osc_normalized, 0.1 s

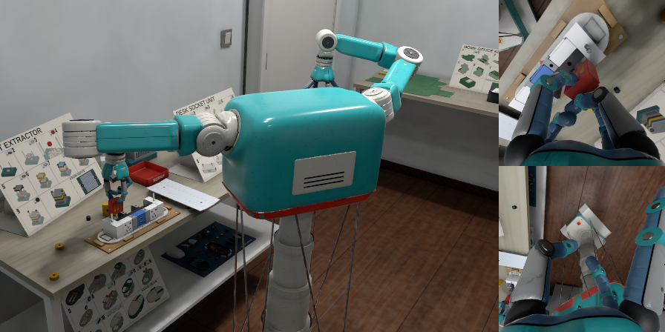R 353 -273 359, 0 0 -100, -100 0 0, 19, tips 0 -16 123, 93 0 111, 0 16 123, -96 0 108. L 293 488 120, -5 7 -100, -50 86 8, 0, tips 0 -18 98, 17 0 124, 0 -19 87, -17 0 124. Base. Camera -1192 727 912, 82 -39 -41, -41 -91 4

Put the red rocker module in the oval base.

[0.000, 0.000, 0.000, 0.000, 0.000, 0.000, 0.70, 0.000, 0.000, 0.000, 0.000, 0.000, 0.000, 0.000, 0.000, 0.000, 0.000, 0.000, 0.000, -0.002, 0.001, 0.001, 0.010, -0.001, 0.002, 1.00, 0.000, 0.000, 0.000, 0.000, 0.000, 0.000, 0.000, 0.000, 0.000, 0.000, 0.000, 0.000, 0.000, 0.000, 0.000]
